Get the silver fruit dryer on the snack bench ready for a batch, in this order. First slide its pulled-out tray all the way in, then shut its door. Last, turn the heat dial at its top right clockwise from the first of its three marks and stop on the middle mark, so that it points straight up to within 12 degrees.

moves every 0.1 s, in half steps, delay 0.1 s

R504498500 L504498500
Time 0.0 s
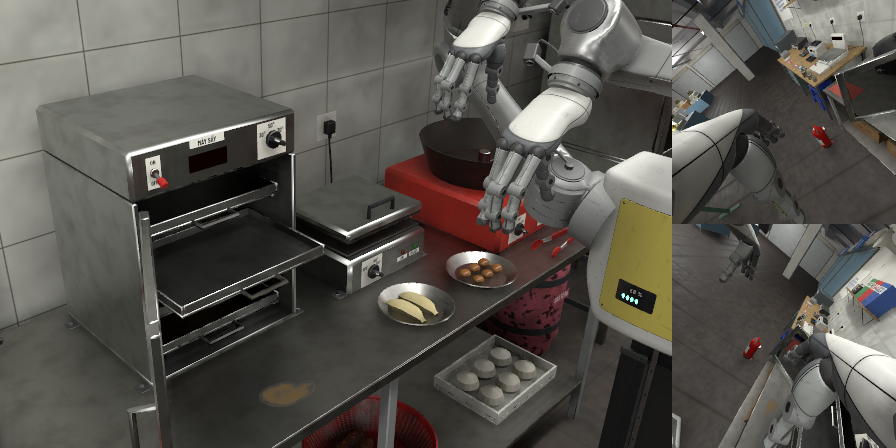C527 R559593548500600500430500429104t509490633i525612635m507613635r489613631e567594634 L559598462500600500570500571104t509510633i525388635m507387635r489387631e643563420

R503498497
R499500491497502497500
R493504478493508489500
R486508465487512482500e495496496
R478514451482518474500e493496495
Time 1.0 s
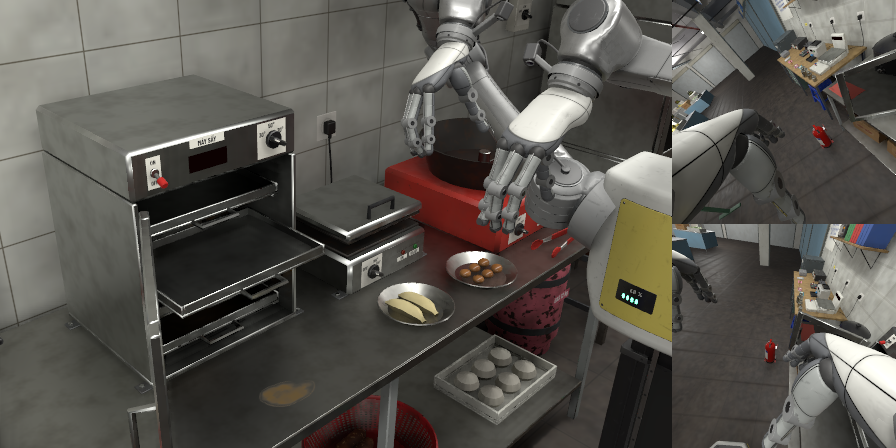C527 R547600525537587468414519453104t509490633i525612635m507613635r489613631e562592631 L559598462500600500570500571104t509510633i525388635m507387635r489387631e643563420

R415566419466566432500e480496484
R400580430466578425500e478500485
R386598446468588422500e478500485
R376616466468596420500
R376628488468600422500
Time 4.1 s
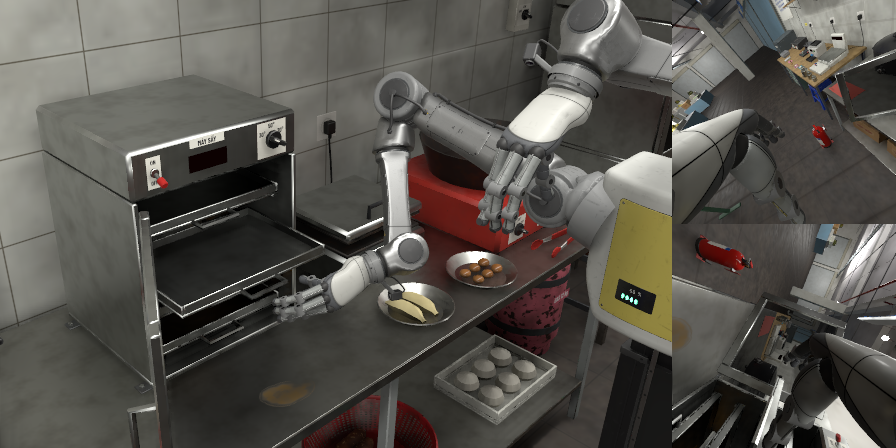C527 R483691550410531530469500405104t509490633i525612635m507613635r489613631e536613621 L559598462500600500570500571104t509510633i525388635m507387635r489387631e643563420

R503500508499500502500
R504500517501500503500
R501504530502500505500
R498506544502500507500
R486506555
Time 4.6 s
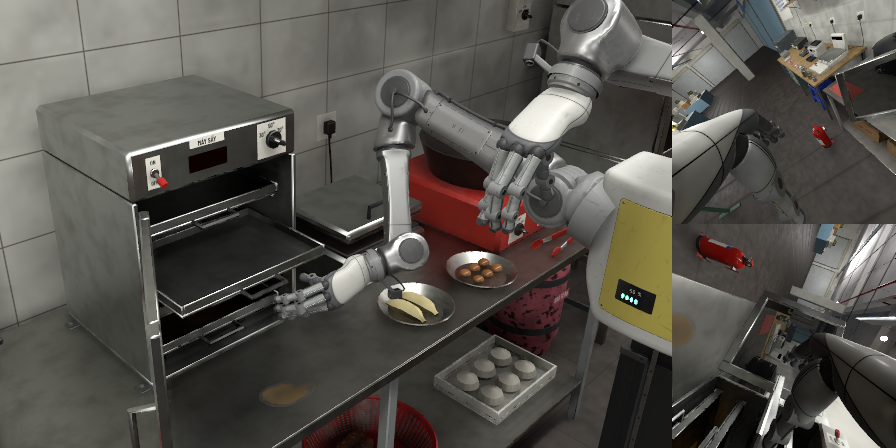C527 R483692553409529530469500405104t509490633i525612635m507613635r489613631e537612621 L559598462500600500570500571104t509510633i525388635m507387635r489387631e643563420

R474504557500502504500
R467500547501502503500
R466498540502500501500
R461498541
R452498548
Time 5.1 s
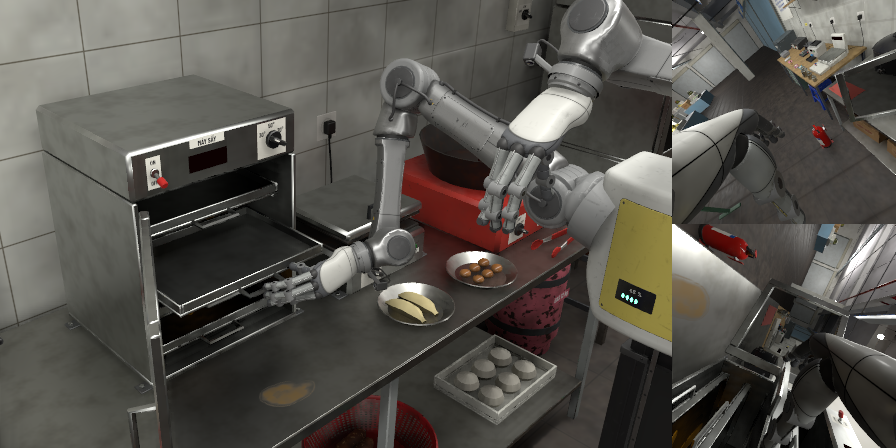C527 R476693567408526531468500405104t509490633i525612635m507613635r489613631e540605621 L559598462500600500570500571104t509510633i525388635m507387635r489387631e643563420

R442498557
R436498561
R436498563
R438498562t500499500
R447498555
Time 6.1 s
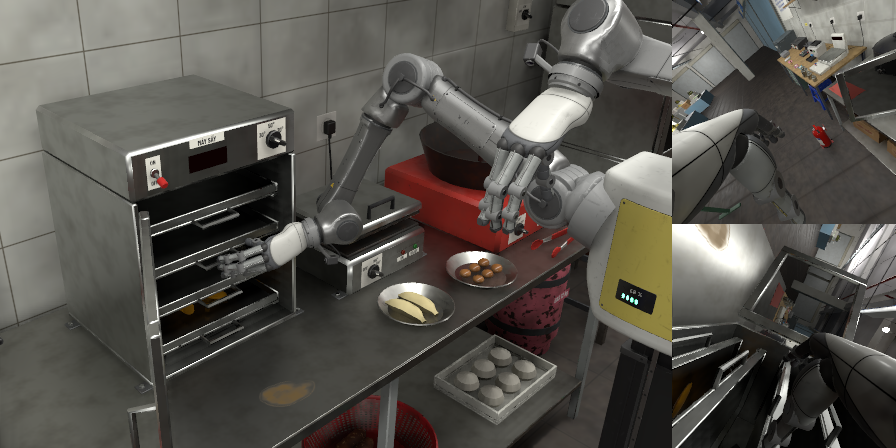C527 R450693592409526531468500405104t509490633i525612635m507613635r489613631e540603620 L559598462500600500570500571104t509510633i525388635m507387635r489387631e643563420

hold
R487498512
Rt500497499
hold
R488498508t499495498
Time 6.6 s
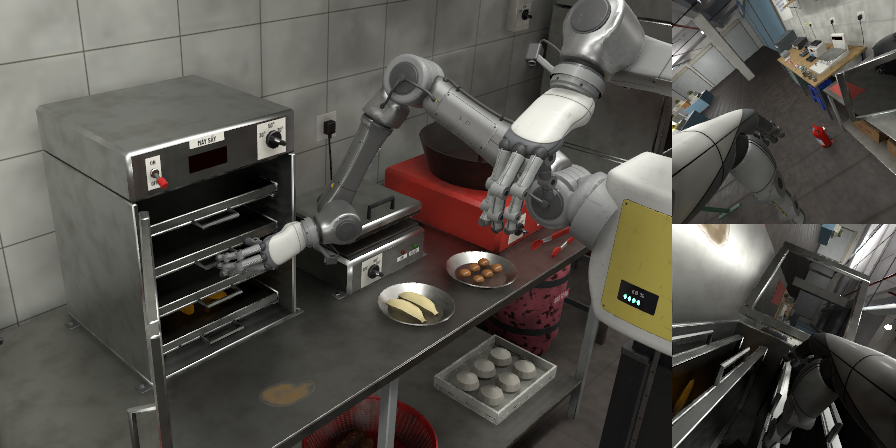C527 R450693593409526533465500406104t509492634i525612635m507613635r489613631e540603620 L559598461500600500570500571104t509510633i525388635m507387635r489387631e643563420

R492498503
R500498496t499494498
R514496480498492499500t499494498
R529492462496494499500
R545480438495498496500t500500501
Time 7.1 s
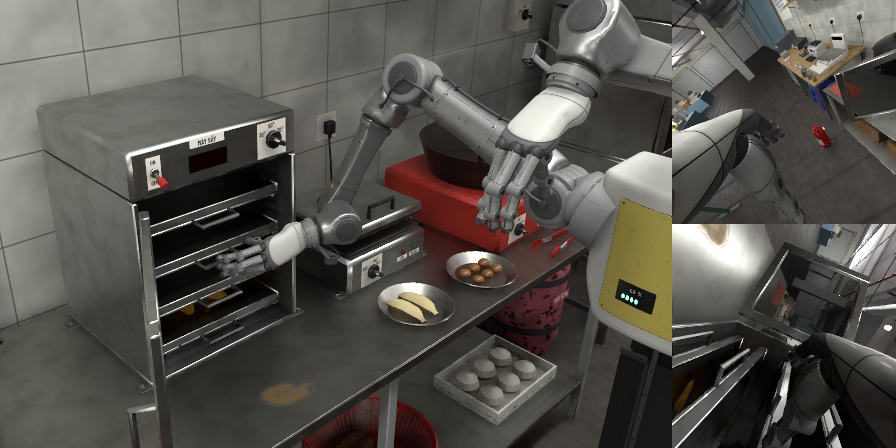C527 R450693591409526532467500406104t509488632i525612635m507613635r489613631e541602620 L558598462500600500570500571104t509510633i525388635m507387635r489387631e642563420

R551470421491500495500t500502501 L508498495
R544462412486502492500t500503501
R533456408483504489500t500503501e502480488 L504498500
R519450409480506486500 L500498504
R512442412478508485500
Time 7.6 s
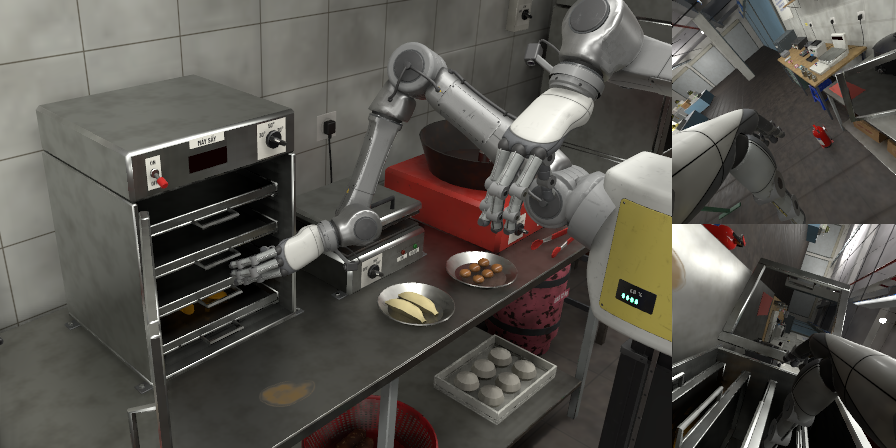C527 R461686570412535531465492407104t509489633i525612635m507613635r489613631e542596618 L559598461500600500570500571104t509510633i525388635m507387635r489387631e643563419

R503436412475508486500 L504500501
R499434412475508486500
R494432414473506486500
R489430415473508486500
R484432417474508484500
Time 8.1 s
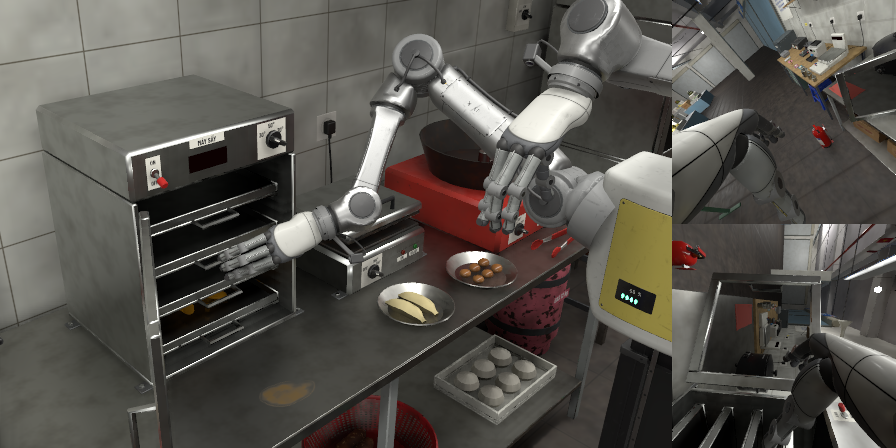C527 R461670546421554527455477414104t509490633i525612635m507613635r489613631e543594617 L559598462500600500570500571104t509510633i525388635m507387635r489387631e643563420

R479432419472508483500
R475430420471508485500
R472430421471510485500
R469432422473510486500
R468434422473508486500 L504498500
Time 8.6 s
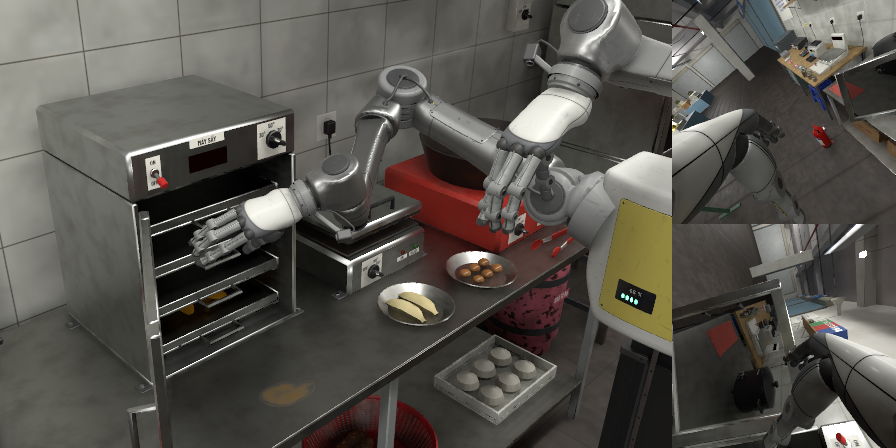C527 R454652523433573517443465426104t509490633i525612635m507613635r489613631e532614616 L559598462500600500570500571104t509510633i525388635m507387635r489387631e643563420

R461436421473508486500
R456438424473510486500
R450440428473510486500e450536400
R443444431473510486500
R431452440475508486500
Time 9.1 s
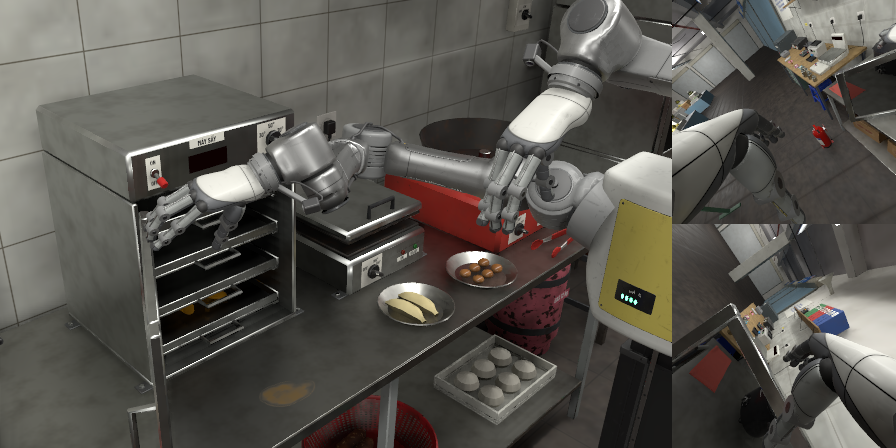C527 R443636501447585502431458441104t509490633i525612635m507613635r489613631e515633595 L559598462500600500570500571104t509510633i525388635m507387635r489387631e643563420

R420460446477508487500
R410476455478510490500
R406492465481508493500
R416514475485506494500
R429534484489506496500
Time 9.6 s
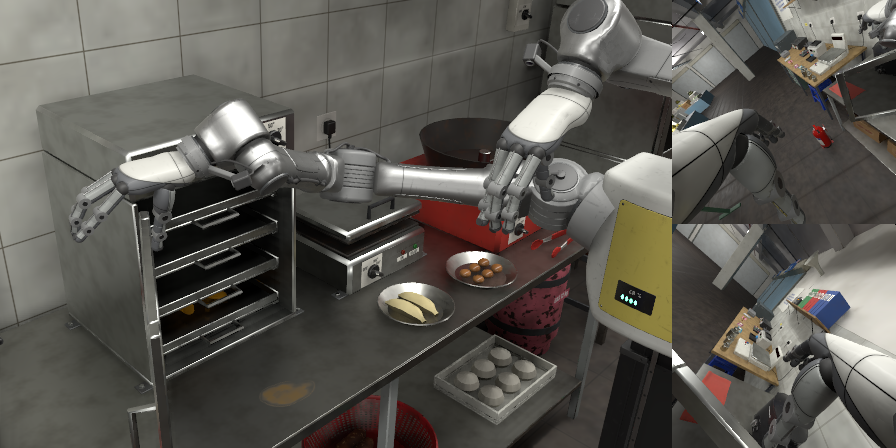C527 R420628486459590487422458455104t509490633i525612635m507613635r489613631e508635568 L559598462500600500570500571104t509510633i525388635m507387635r489387631e643563420

R451554494492506499500
R474566501496504500500
R502562505498500499500e501530513
R524548509501498498500
R541528511503498499500
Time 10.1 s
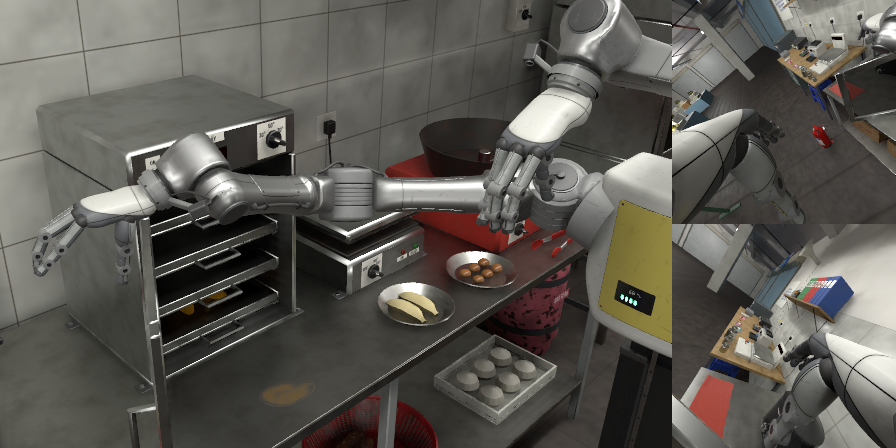C527 R409642483462591481419458459104t509490633i525612635m507613635r489613631e507641562 L559598462500600500570500571104t509510633i525388635m507387635r489387631e643563420

R549512512506494496500
R560506512509488493500
R571504516514484490500
R583506525518478487500
R590506534520474486500
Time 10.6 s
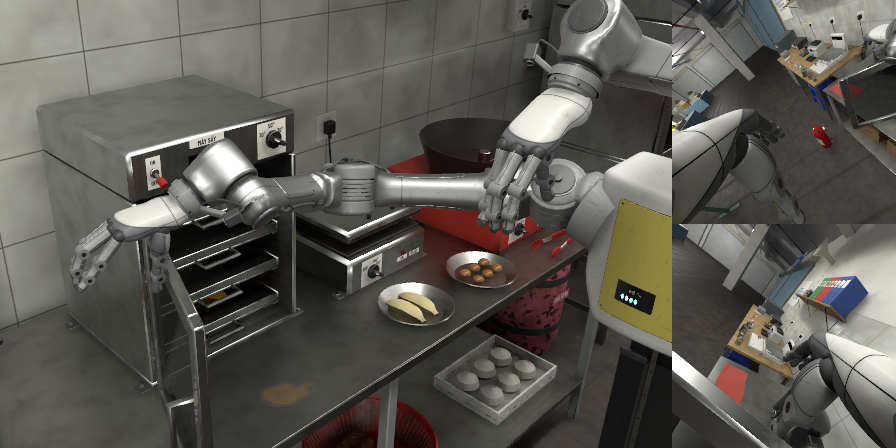C527 R423647487468594485421465450104t509491633i525612635m507613635r489613631e509642574 L559598462500600500570500571104t509510633i525388635m507387635r489387631e643563420

R593506542522472487500
R594506544523472490500
R593508548524472492500e522458560
R592508552524472492500
R589506559526472495500
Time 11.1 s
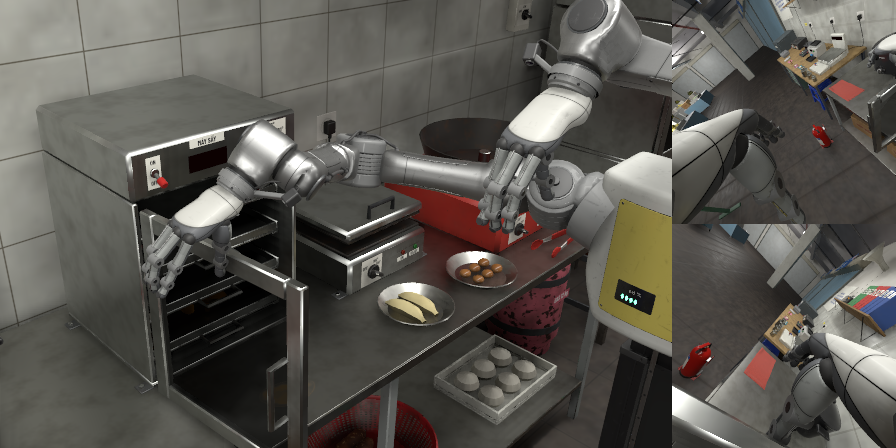C527 R446650496478597496433482428104t509491633i525612635m507613635r489613631e514633592 L559598462500600500570500571104t509510633i525388635m507387635r489387631e643563420

R585504564527472497500t500503500i500499500m500498500r500498500
R579506573526474499500t501506501i500495501m500495500r500495500
R573504579527476502500t501509500i500492500m500492500r500492500
R566504585527478502500t502510500i500490500m500490500r500490500
R560504589528478504500t502510500i500490500m500489500r500490500
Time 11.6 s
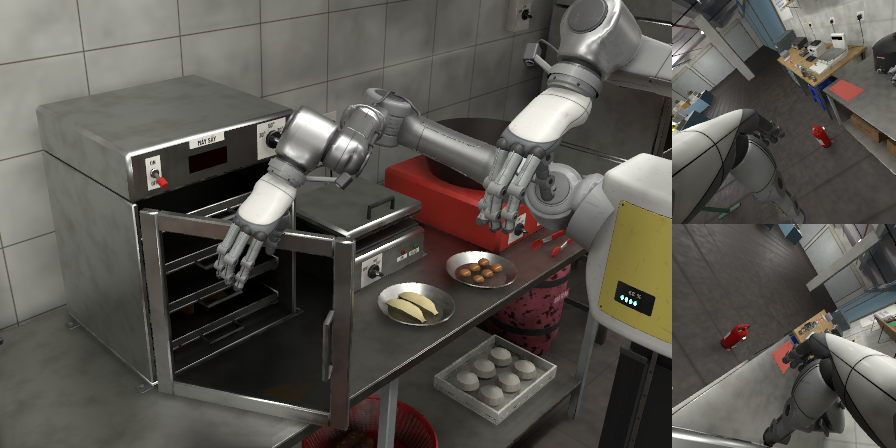C527 R470653517477596517455504411094t510497634i525606636m506608635r489608631e527616611 L559598462500600500570500571104t509510633i525388635m507387635r489387631e643563420

R553504593529478507500t502509500i500490500m500489500r500490500
R543504595529480507500t501505500i500490500m500489500r500490500
R532504596529482509500t501505500i500496500m500495500r500495500
R524504595531482509500t500499500i500501500m501500500r500496500
R516506594530482511500t500509500i500496500m500498500
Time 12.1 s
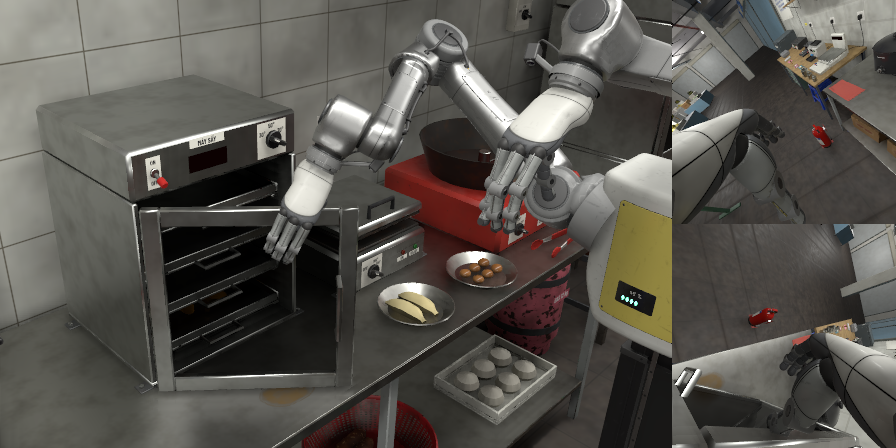C527 R483655542465586536472527408065t512510634i525591636m506591635r489592631e553585619 L559598462500600500570500571104t509510633i525388635m507387635r489387631e643563420

R509506589530484511500t501520498i499488499m500494499
R504504581527486512500t502530495i499482498m499490499
R498504574527488512500t499493500i500503500m500501500
R494502566525490512500m500504501e515496510
R493502559524490511500i501510501e509506516
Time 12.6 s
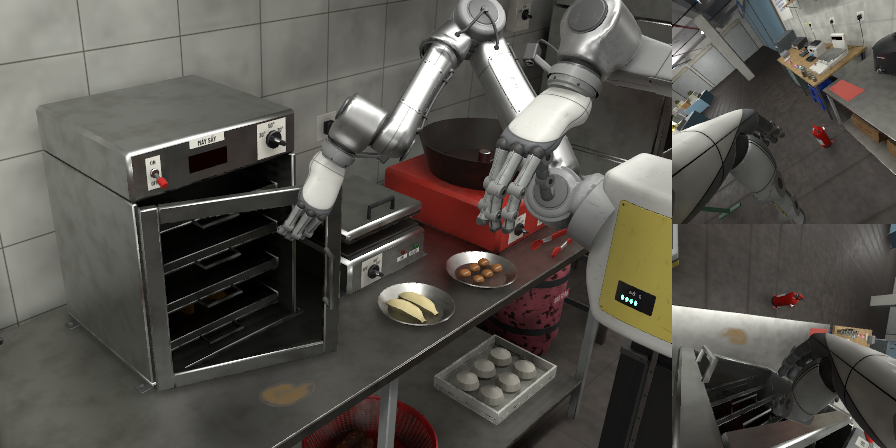C527 R484656566449569551481549415035t516531632i524580635m506585635r489591631e569574619 L559598462500600500570500571104t509510633i525388635m507387635r489387631e643563420

R489504551521490512500
R489502547519492512500
R489500541517494511500
R490500537517494511500
R489502534515494510500
